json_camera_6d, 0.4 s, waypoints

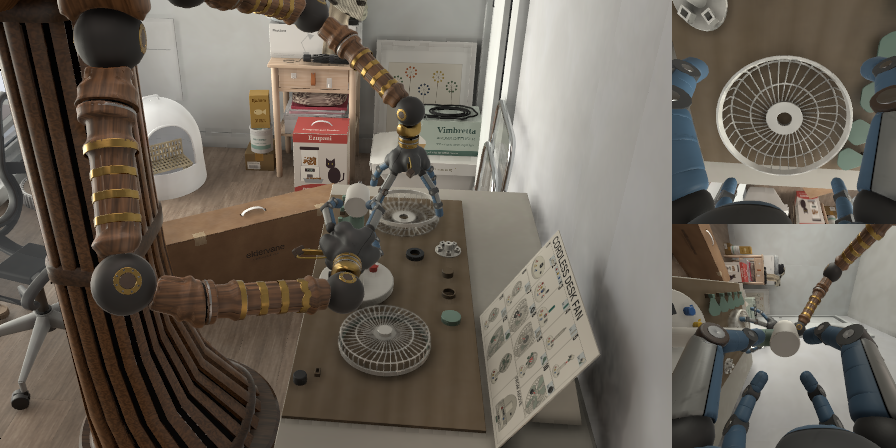R 41 -10 1622, 9 -51 85, 70 -57 -42, 80, tips 0 -50 179, 50 0 179, 0 50 178, -50 0 179. L 207 -73 2113, 0 86 51, -72 36 -60, 195, tips 0 129 166, 129 0 167, 0 -128 166, -128 0 166. Base. Camera 1886, 0 -86 -52
{"right": {"position": [0.041, -0.010, 1.622], "rotation": [-0.707, -0.638, -0.305, 0.701, -0.574, -0.423], "gripper": 0.080, "thumb": [0.000, -0.050, 0.179], "index": [0.050, 0.000, 0.179], "middle": [0.000, 0.050, 0.178], "ring": [-0.050, 0.000, 0.179]}, "left": {"position": [0.207, -0.073, 2.113], "rotation": [0.697, 0.367, -0.616, -0.717, 0.359, -0.598], "gripper": 0.195, "thumb": [0.000, 0.129, 0.166], "index": [0.129, 0.000, 0.167], "middle": [0.000, -0.128, 0.166], "ring": [-0.128, 0.000, 0.166]}, "base": [0.000, 0.000, 0.000]}

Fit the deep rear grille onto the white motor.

{"right": {"position": [0.042, -0.010, 1.622], "rotation": [-0.707, -0.637, -0.306, 0.701, -0.574, -0.424], "gripper": 0.080, "thumb": [0.000, -0.049, 0.179], "index": [0.050, 0.000, 0.179], "middle": [0.000, 0.050, 0.178], "ring": [-0.050, 0.000, 0.179]}, "left": {"position": [0.207, -0.052, 2.127], "rotation": [0.697, 0.372, -0.613, -0.717, 0.364, -0.594], "gripper": 0.195, "thumb": [0.000, 0.129, 0.166], "index": [0.129, 0.000, 0.166], "middle": [0.000, -0.129, 0.166], "ring": [-0.129, 0.000, 0.166]}, "base": [0.000, 0.000, 0.000]}
